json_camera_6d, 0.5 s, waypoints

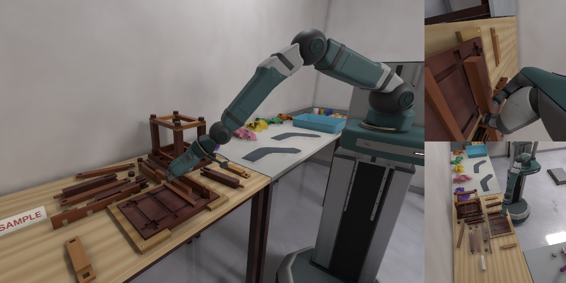R -138 132 715, -46 58 67, -69 24 -68, 3, tips 15 33 124, 16 59 125, 7 45 63. Base. Camera 1267, 0 -94 -33
{"arm": {"position": [-0.138, 0.132, 0.715], "rotation": [0.555, 0.780, -0.287, -0.692, 0.242, -0.680], "gripper": 0.003, "thumb": [0.015, 0.033, 0.124], "index": [0.016, 0.059, 0.125], "middle": [0.007, 0.045, 0.063]}, "base": [0.000, 0.000, 0.000]}

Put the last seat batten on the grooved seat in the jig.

{"arm": {"position": [-0.137, 0.131, 0.715], "rotation": [0.554, 0.781, -0.288, -0.693, 0.241, -0.680], "gripper": 0.000, "thumb": [0.016, 0.046, 0.120], "index": [0.018, 0.047, 0.121], "middle": [0.007, 0.045, 0.063]}, "base": [0.075, 0.001, 0.015]}
